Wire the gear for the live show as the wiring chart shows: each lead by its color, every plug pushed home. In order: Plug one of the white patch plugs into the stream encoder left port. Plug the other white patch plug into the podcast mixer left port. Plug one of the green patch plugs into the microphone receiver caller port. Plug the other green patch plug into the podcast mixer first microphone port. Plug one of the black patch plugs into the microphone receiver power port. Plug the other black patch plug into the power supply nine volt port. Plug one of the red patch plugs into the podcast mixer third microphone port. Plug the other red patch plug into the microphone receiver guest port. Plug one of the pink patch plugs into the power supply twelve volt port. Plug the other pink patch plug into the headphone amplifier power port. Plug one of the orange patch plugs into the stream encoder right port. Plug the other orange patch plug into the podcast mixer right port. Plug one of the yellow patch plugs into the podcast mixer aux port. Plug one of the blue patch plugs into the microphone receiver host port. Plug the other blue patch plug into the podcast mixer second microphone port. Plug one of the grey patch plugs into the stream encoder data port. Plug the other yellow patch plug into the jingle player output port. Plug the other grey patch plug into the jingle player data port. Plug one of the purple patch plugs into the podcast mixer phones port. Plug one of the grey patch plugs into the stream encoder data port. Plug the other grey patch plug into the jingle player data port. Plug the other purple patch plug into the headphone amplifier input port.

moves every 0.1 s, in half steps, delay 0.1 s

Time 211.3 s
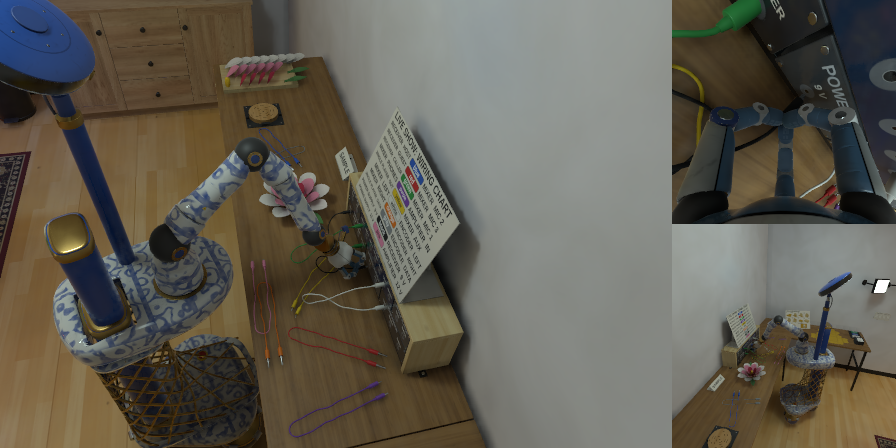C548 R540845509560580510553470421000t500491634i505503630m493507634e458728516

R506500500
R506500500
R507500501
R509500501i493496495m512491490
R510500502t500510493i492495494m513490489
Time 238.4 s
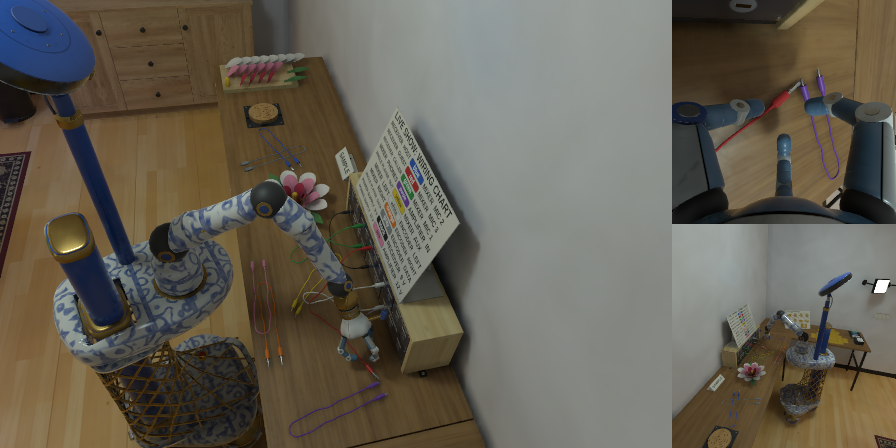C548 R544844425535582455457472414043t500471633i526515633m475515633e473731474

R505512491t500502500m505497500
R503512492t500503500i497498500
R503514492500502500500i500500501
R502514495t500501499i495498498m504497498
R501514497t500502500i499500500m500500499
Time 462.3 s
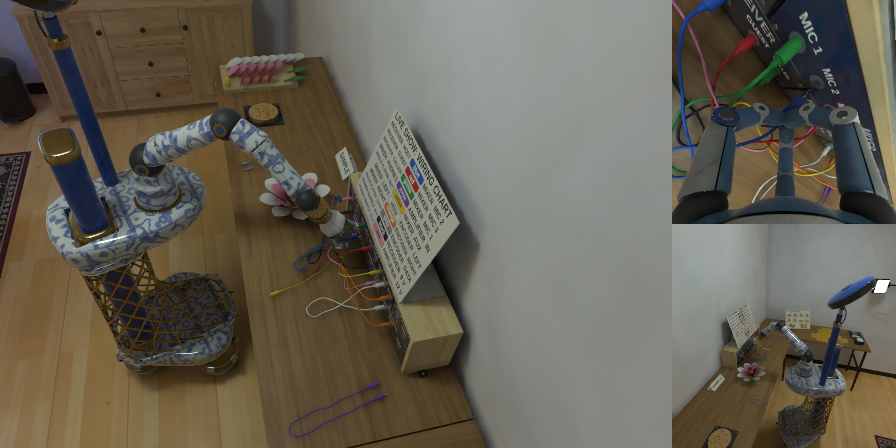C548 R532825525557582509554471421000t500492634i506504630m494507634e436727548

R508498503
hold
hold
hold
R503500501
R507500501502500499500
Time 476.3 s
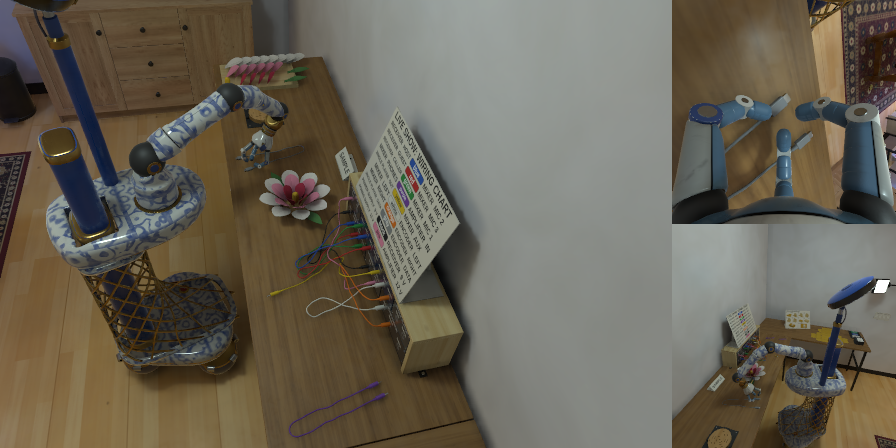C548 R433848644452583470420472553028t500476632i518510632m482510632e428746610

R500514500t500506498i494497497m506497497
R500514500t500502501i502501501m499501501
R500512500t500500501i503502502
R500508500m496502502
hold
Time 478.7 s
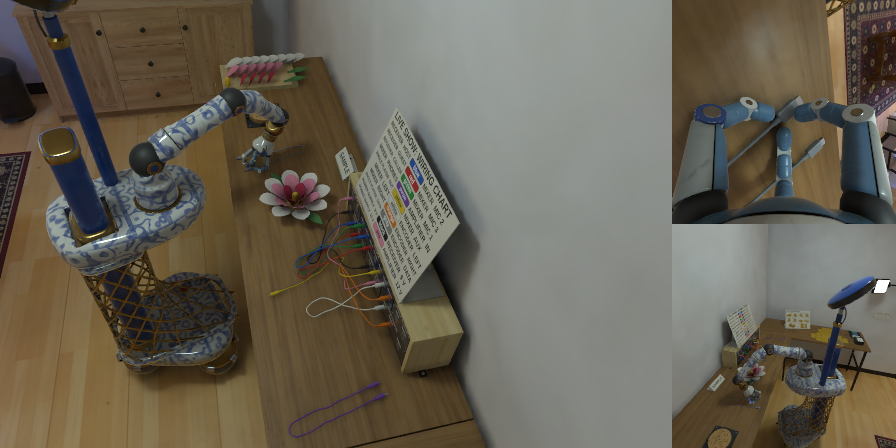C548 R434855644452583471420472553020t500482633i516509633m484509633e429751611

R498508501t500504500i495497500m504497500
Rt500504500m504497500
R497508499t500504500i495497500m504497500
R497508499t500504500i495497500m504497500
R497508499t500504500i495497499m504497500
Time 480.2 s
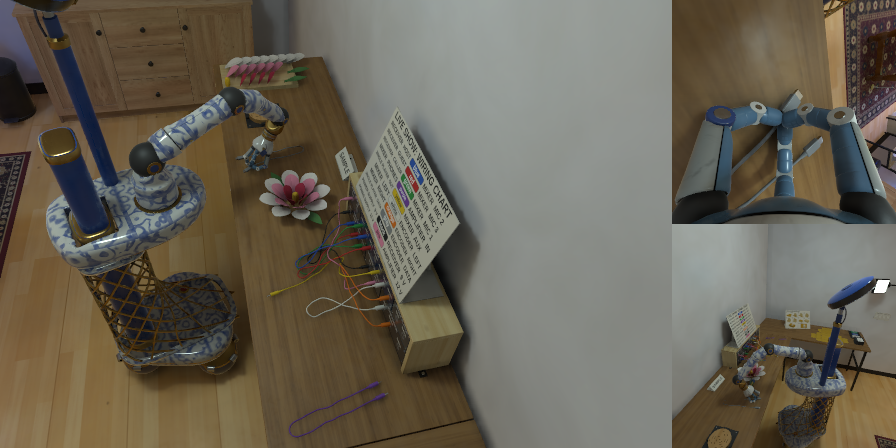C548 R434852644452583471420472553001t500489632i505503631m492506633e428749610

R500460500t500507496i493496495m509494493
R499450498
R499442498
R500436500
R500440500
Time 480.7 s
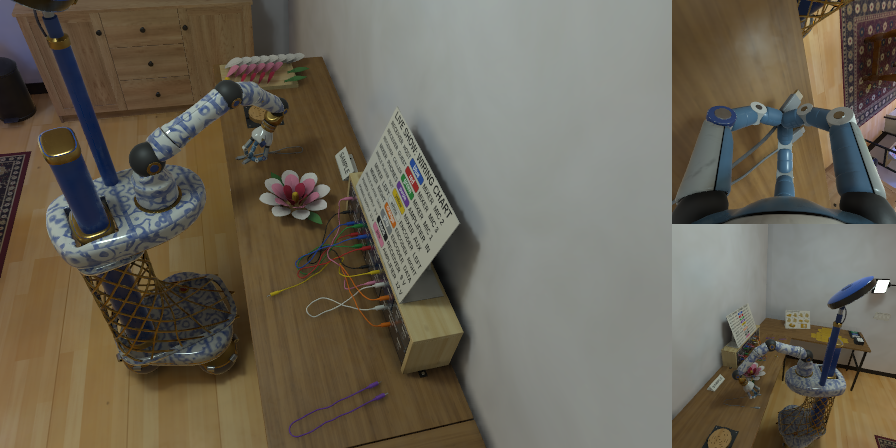C548 R434837644452583471420472553001t500490633i505502631m492506633e426739607

R500446500t500507495i492496495m510493492
R500460500
R500474500
R500486500t500508495
hold
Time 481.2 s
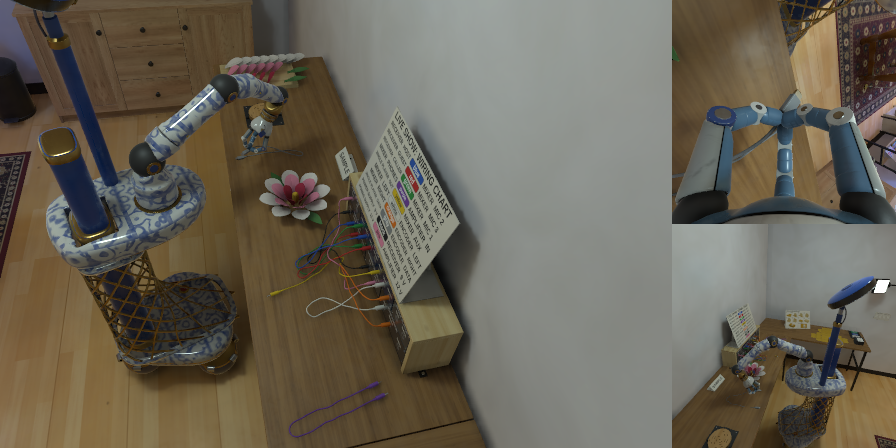C548 R434829644452583471420472553001t500490633i505502631m492506633e425734606

hold
hold
R503494503500506500500
R505484507500514500500
R508474510500524500500
R510466513500532500500
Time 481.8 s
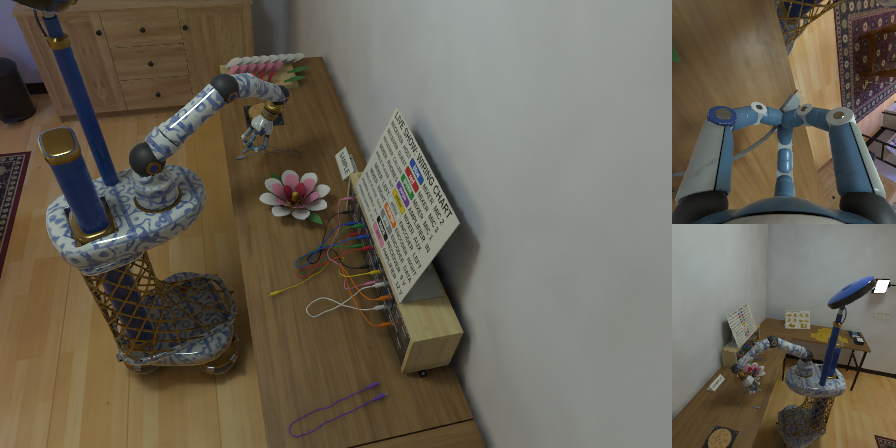C548 R434827645450583474423472558001t500490633i505502631m492506633e425733604

R511460517500536500500
R511460517501538502500
R511462517501538502500
R512460519500538500500
R512458519500538500500
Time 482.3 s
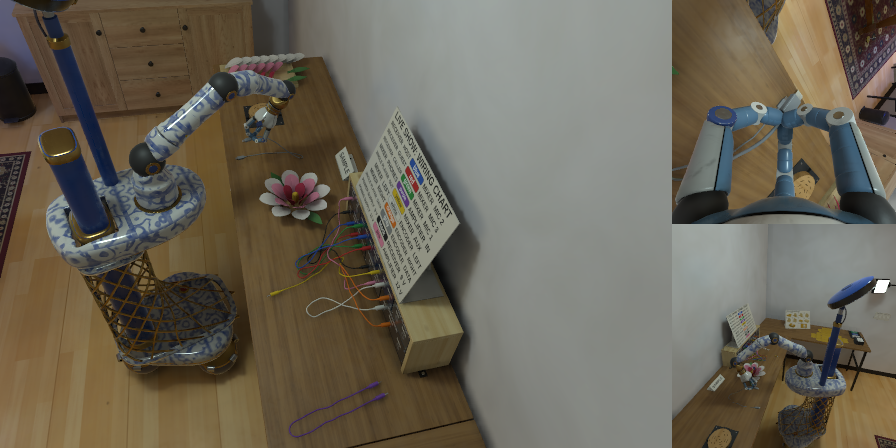C548 R437817650444583492447472580001t500490633i505502631m492506633e425728599

R512458519501538502500
R511460517501538502500
R511460517500538500500
R511460517500538500500
R511458517501538502500
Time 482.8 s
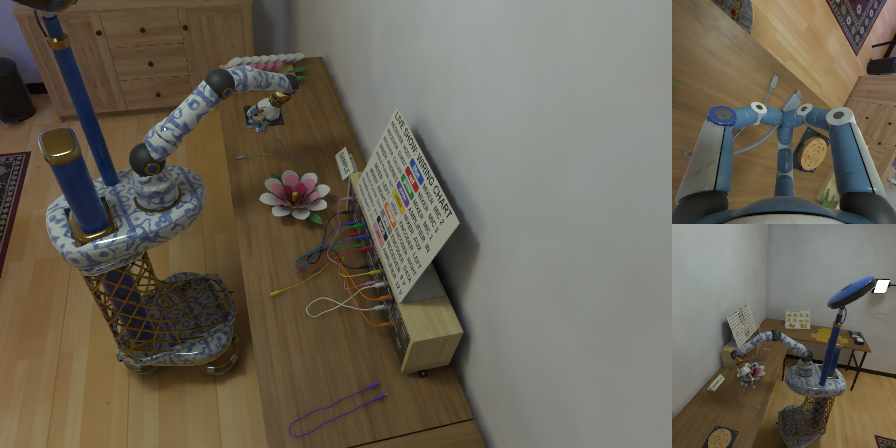C548 R440806656445583511477472593001t500490633i505502631m492506633e423722594

R511458517501538502500
R511458517501538502500
R510458518503538501500
R510458518503538501500
R510456518501538502500
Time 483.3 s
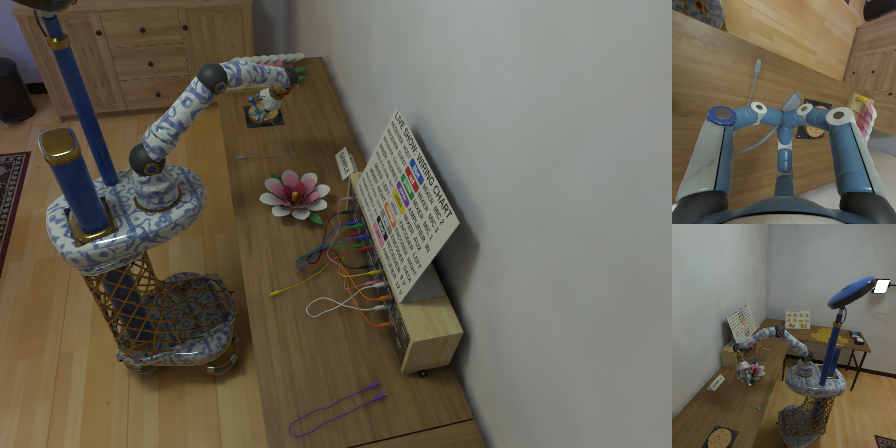C548 R443796661451582530511471595001t500490633i505502631m492506633e418714590

R508456518501538502500
R508456518503538501500
R507456517503538501500
R509454516503538501500
R507456517503538501500
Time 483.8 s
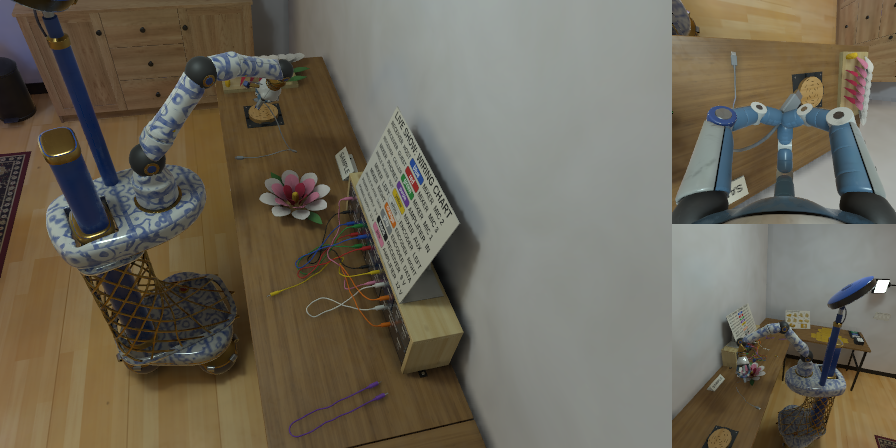C548 R446784666463581546543471585001t500490633i505502631m492506633e411707585

R505454517503538501500
R505454517503538501500
R505454517504538500500t500509494i491495493m511492491
R507454517504538500500t500508495i492496494m510493492
R504450516505538502500t500508494m511492491
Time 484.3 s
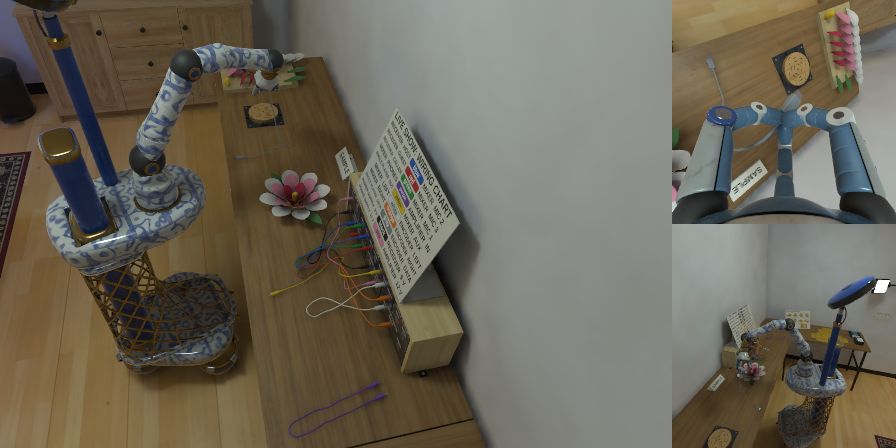C548 R448772671481579558570470565001t500490633i505502631m492506633e401700582

R504448516505538502500t500509493i490495492m512491489
R504446516506538500500t500510492i489494491m513491488
R503440518506538500500t500509493i490495492m512491489
R503432518508538499500t500510492i489494491m513491488
R503426518510536498500t500511492m514490488
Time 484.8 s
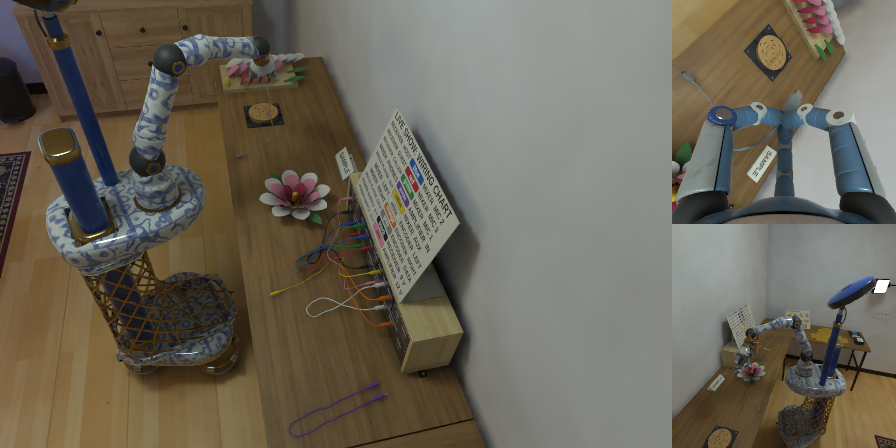C548 R450758676501576565588468536001t500490633i505502631m492506633e391695579

R501416517514536496500
R498406516516534497500t500510493i490494492m513491489
R496400517517532495500t500511492i488493490m514490487
R496392517519530494500t500510493i489494492m513491489
R495388515520526491500t500509494i491495493m512492490
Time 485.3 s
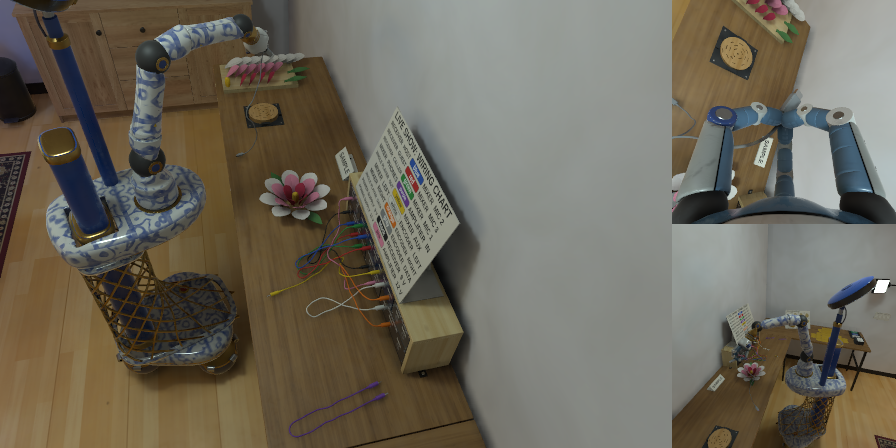C548 R451734681525566571593463503001t500490633i505502631m492506633e381692575

R496388510520524491500t500508494i492496494m510492491
R493390509520520490500
R492388508520516490500
R493390503518510490500m511492491
R494390500518506490500
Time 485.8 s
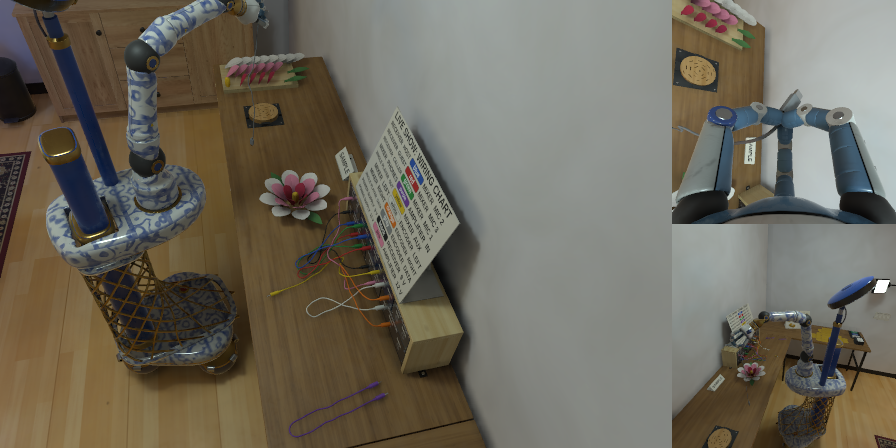C548 R450704684542551575588457479001t500490633i504502631m492506634e376690573

R493396499518502490500
R493406499515502489500
R495428498512500493500t500509494i491495493
R496450500508500494500t500508494i492496494
R499474498
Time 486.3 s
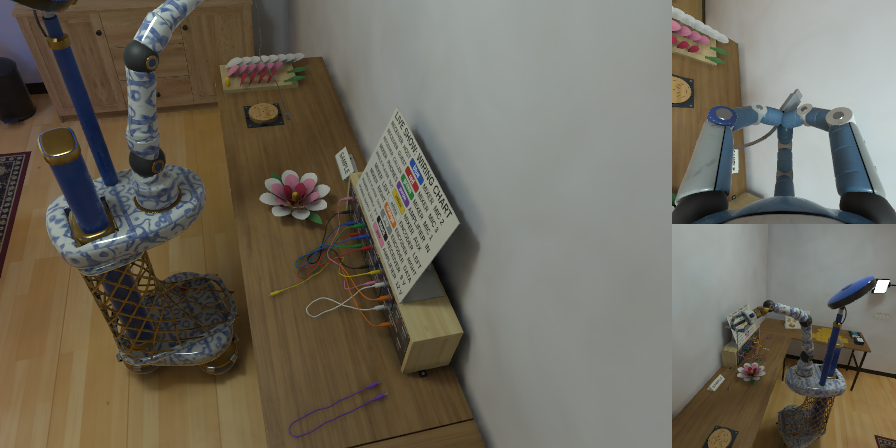C548 R448680684547538580584454472001t500490633i504502631m492506634e376691573

R500492500
hold
hold
hold
hold
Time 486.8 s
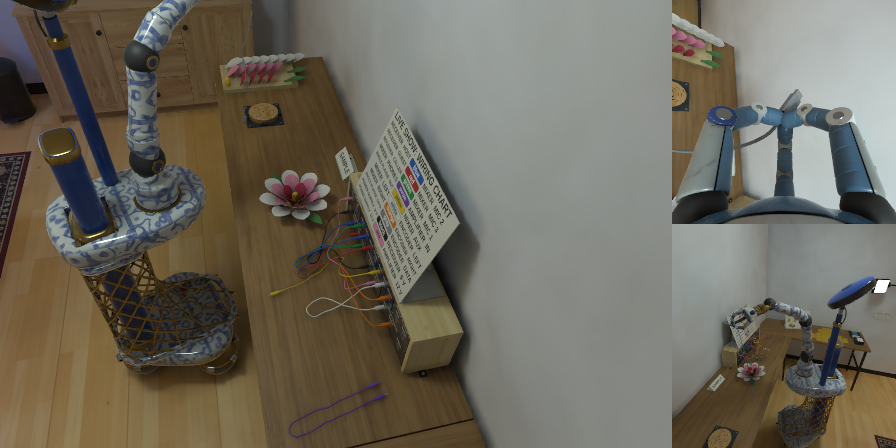C548 R448678684547537580584453472001t500490633i505502631m492506634e376691573

hold
hold
hold
hold
hold
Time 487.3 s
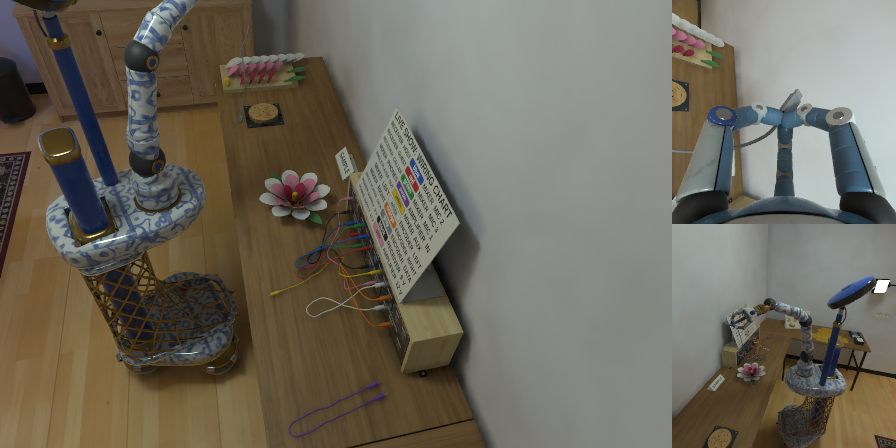C548 R448678684547537580584453472001t500490633i505502631m492506634e376691573

hold
hold
hold
hold
hold
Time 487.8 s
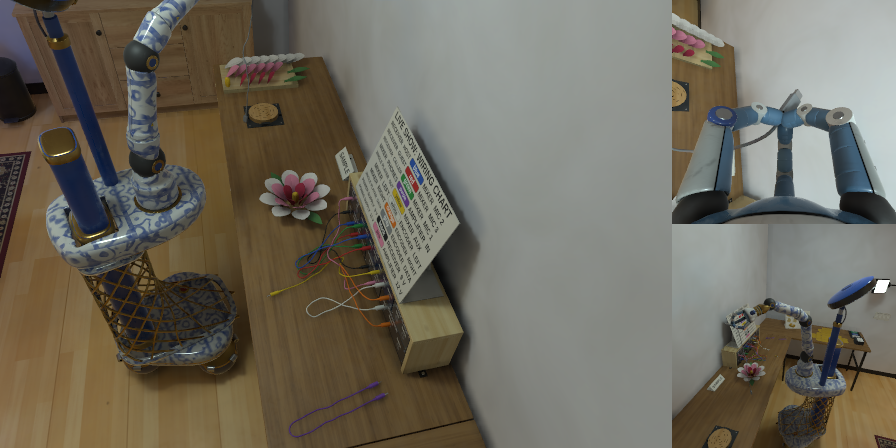C548 R448678684547537580584453472001t500490633i505502631m492506634e376691573

hold
hold
hold
hold
hold
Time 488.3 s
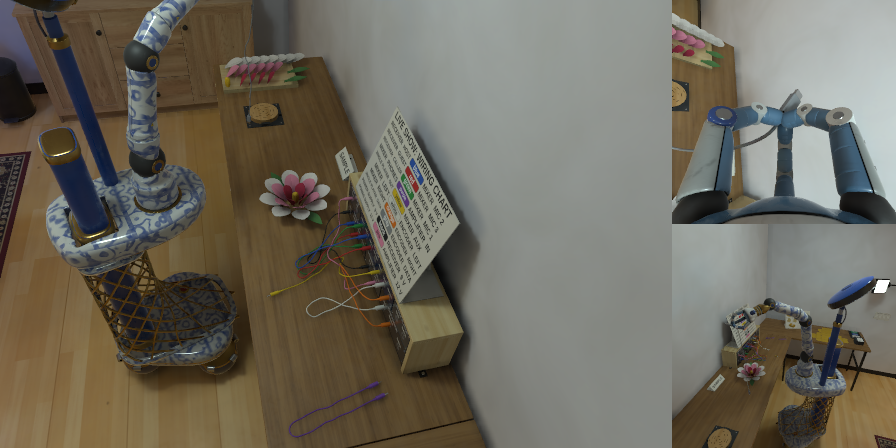C548 R448678684547537580584453472001t500490633i505502631m492506634e376691573

hold
hold
hold
hold
hold
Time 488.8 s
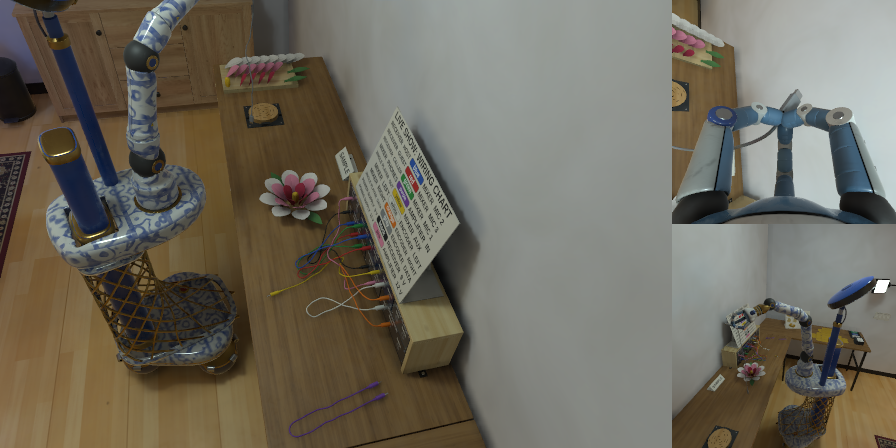C548 R448678684547537580584453472001t500490633i505502631m492506634e376691573

B499497500
B497492500
B494487500
B492482500
B490477500
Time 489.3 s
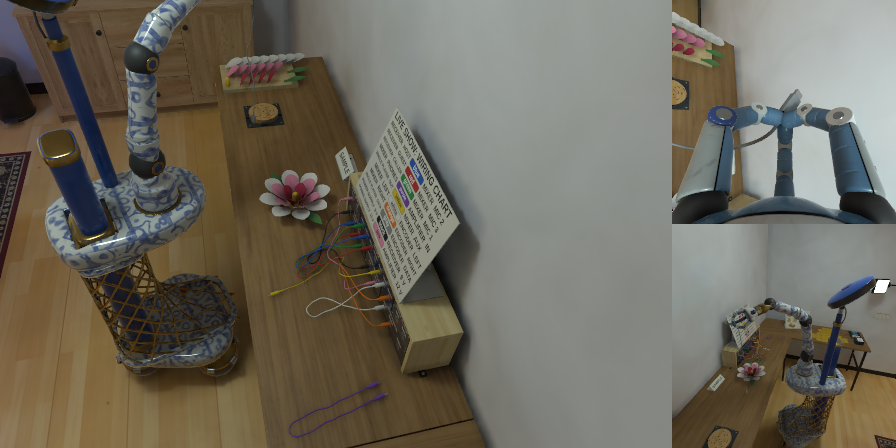C548 R449678680547537580584453472001t500490633i505502631m492506634e377691568

B488473500
B486469500
B484464500
B482460500
B481458500
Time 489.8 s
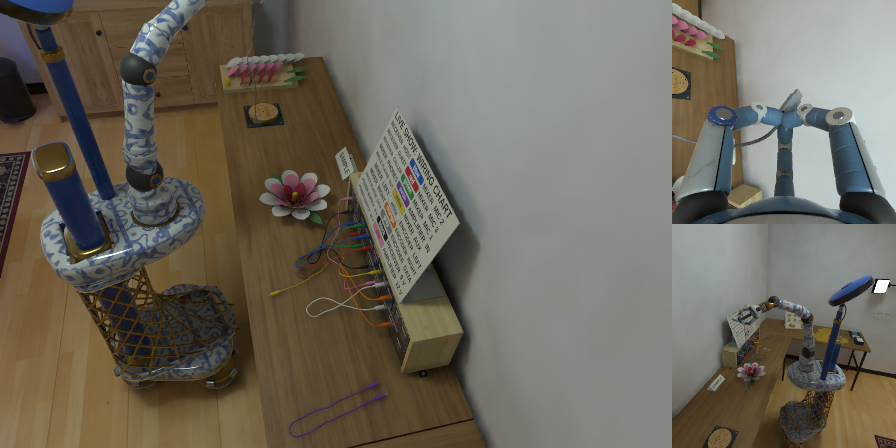C548 R451678662547537580584453472001t500490633i505502631m492506634e379691549

B481455500
B479452500
B478451500
B478449500
B478450500
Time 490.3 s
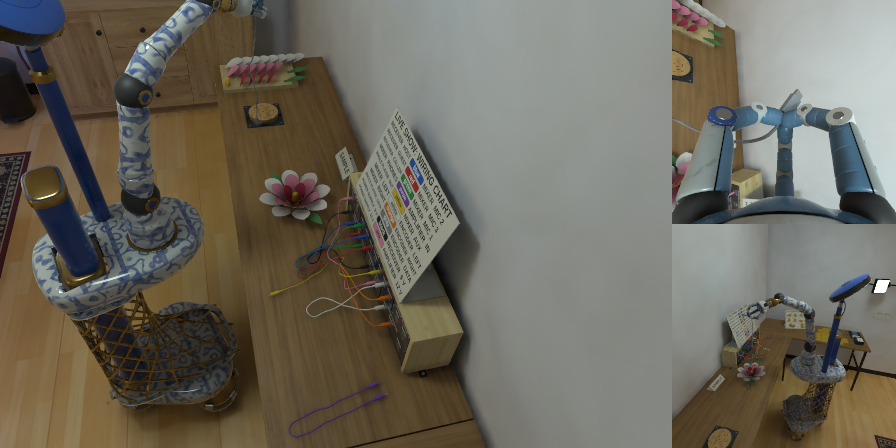C548 R454678632548536580584453472001t500490633i505502631m492506634e383691522

B477449500
B478450499
B479450500
B479452500
B480454500
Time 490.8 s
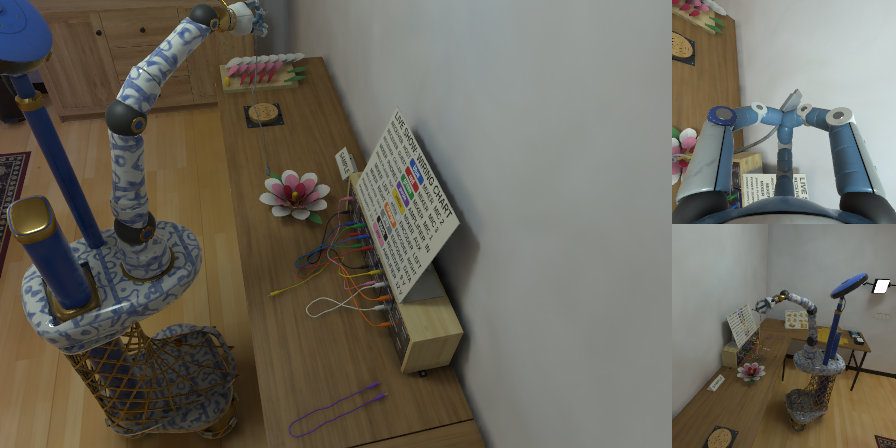C548 R458678607547537580584453472001t500490633i505502631m492506634e386691494

B481457500
B483461500
B484464500
B486468500
B488472500
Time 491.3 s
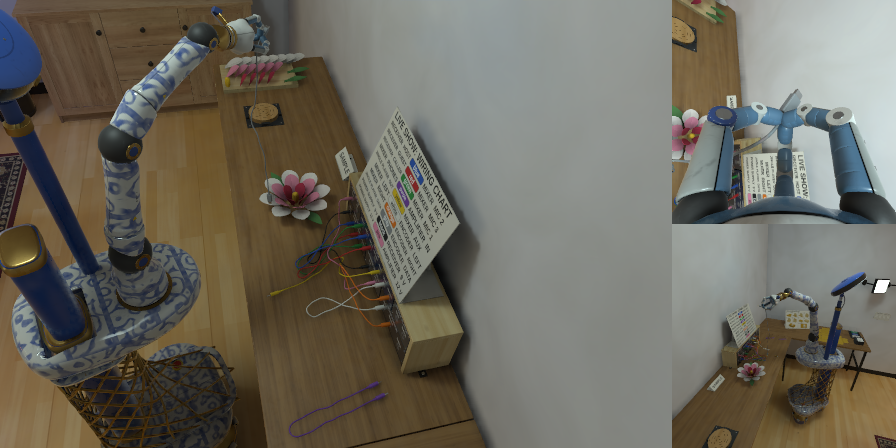C548 R461678582547537580584453472001t500490633i505502631m492506634e389691472

B490478500
B492482500
B494487500
B496492500
hold
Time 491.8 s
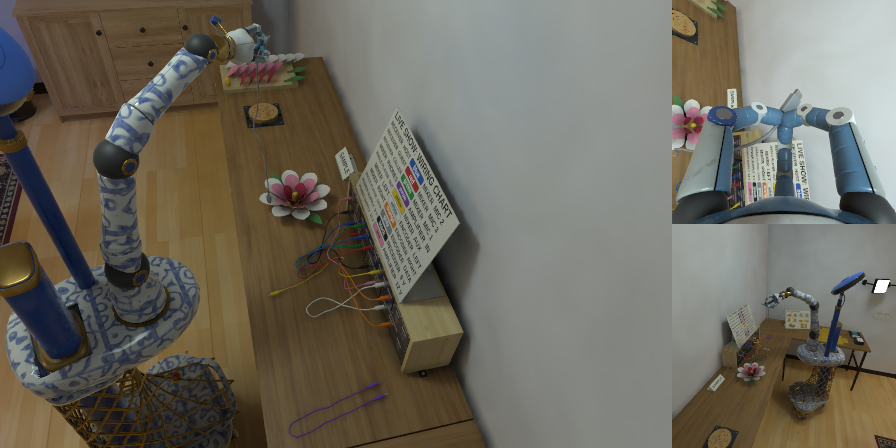C548 R462678573547537580584453472001t500490633i505502631m492506634e390691463

hold
hold
hold
hold
hold
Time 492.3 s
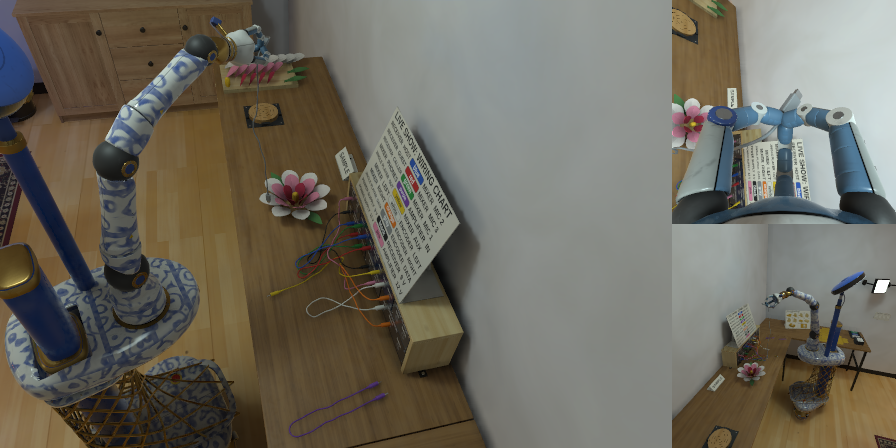C548 R462678573548537580584453472001t500490633i505502631m492506634e390691462

hold
hold
hold
hold
hold
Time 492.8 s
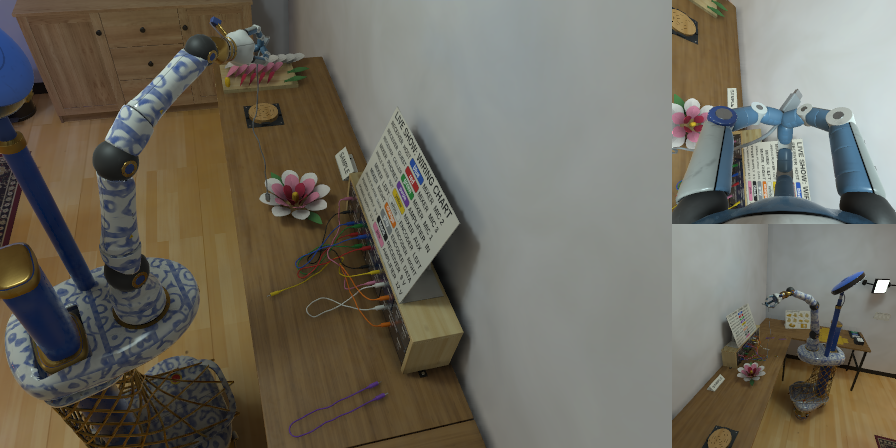C548 R462678573548537580584453472001t500490633i505502631m492506634e390691462

hold
hold
hold
hold
hold
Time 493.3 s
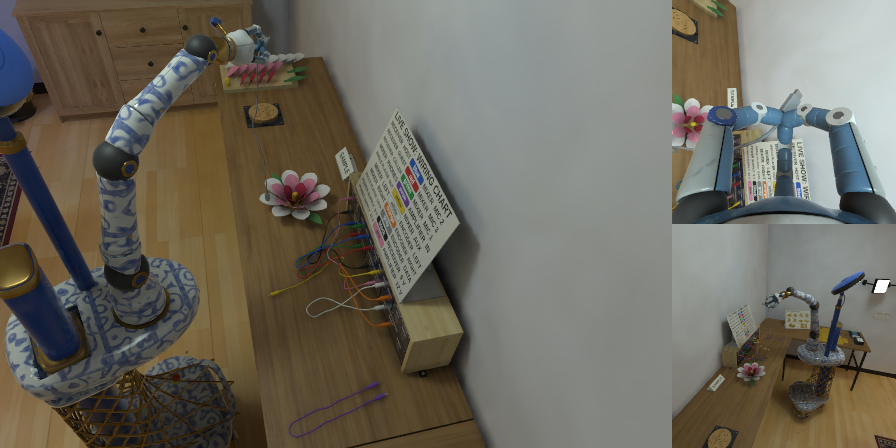C548 R462678573548537580584453472001t500490633i505502631m492506634e390691462

R503500497
R513498486500498500500
R531498470500494500500
R551498450500490500500
R567500437500486500500
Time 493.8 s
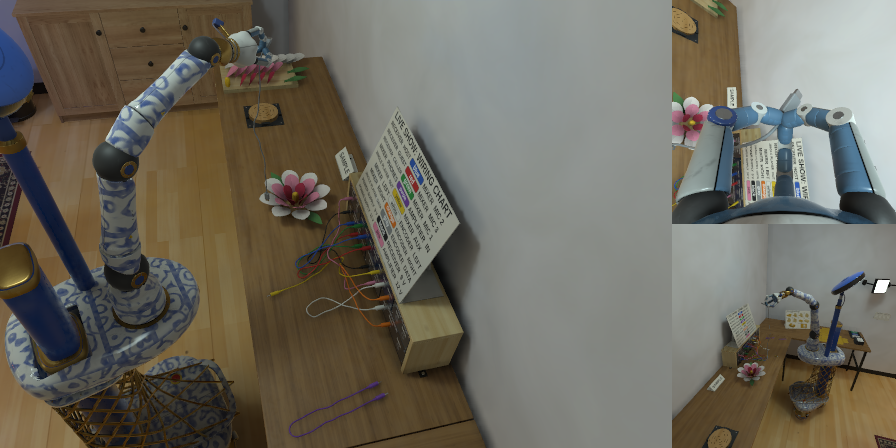C548 R467678569545537581585453474001t500490633i505502631m492506634e391690461

R571500427500486500500
R570500419502486499500t500509494i491495493
R562500411502490499500t500508494i492496494
R555502403500492500500t500509494i490495493m512492490
R542504400t500510493i489494492m513491489
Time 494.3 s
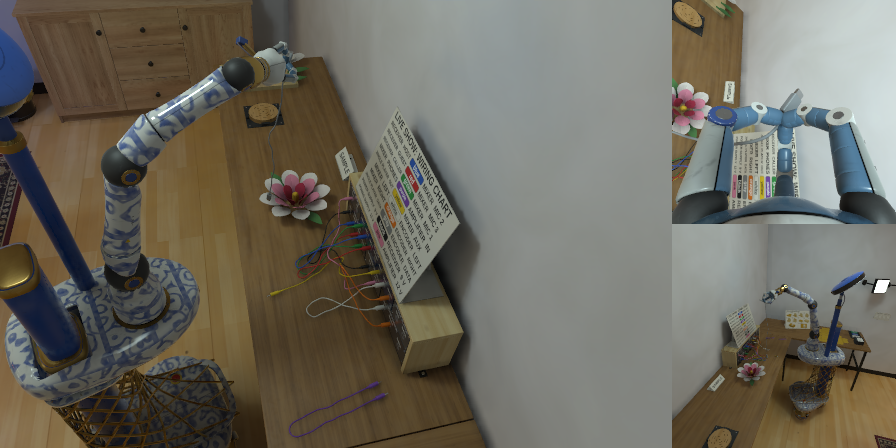C548 R484678548537536586587453483000t500490633i505502631m492506634e397691457

R535506397t500511492i488493490m514490487
R527506393
R525506394
R528508395
R526508398498502501500
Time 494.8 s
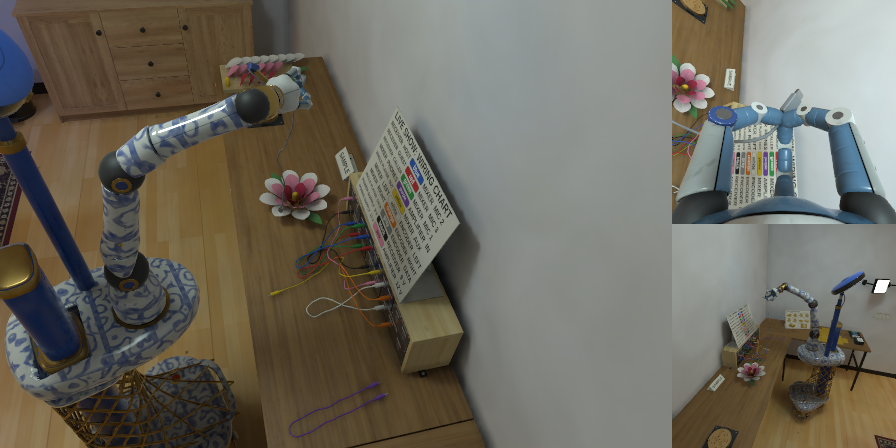C548 R493680517536536586587453483000t500490633i504502631m492506634e397690452

R524508401498506501500
R522510404498510501500
R523510406500514500500
R523510410501516502500
R521508411499516503500t500510493i490494492m513491489
